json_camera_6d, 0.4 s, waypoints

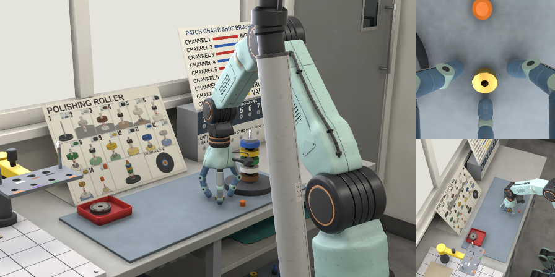R 33 161 1623, 1 96 29, -87 15 -48, 52, tips 0 -34 146, 29 17 146, -29 17 147. Base. Camera 1457, 0 -96 -29
{"arm": {"position": [0.033, 0.161, 1.623], "rotation": [0.499, 0.249, -0.830, -0.867, 0.152, -0.475], "gripper": 0.052, "thumb": [0.000, -0.034, 0.146], "index": [0.029, 0.017, 0.146], "middle": [-0.029, 0.017, 0.147]}, "base": [0.000, 0.000, 0.000]}

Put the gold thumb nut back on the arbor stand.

{"arm": {"position": [0.032, 0.160, 1.623], "rotation": [0.499, 0.250, -0.830, -0.867, 0.152, -0.475], "gripper": 0.039, "thumb": [0.000, -0.028, 0.146], "index": [0.023, 0.014, 0.146], "middle": [-0.023, 0.013, 0.147]}, "base": [0.000, 0.000, 0.000]}
